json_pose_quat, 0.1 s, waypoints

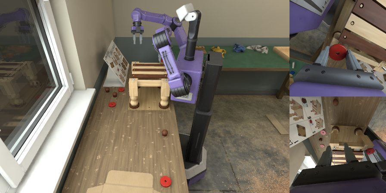R 475 -202 354, -10 31 -95, -88 -48 -6, 40. L 245 -140 267, 0 0 -100, 87 50 0, 53. Base. Camera 14 1183 897, 22 -77 -60, -96 -28 0
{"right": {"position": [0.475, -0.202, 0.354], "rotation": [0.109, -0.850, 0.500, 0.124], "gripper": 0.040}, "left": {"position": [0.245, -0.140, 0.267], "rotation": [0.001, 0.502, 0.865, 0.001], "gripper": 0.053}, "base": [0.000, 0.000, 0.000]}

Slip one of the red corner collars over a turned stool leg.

{"right": {"position": [0.475, -0.202, 0.355]}, "left": {"position": [0.245, -0.139, 0.258], "rotation": [0.000, 0.498, 0.867, -0.002], "gripper": 0.040}}
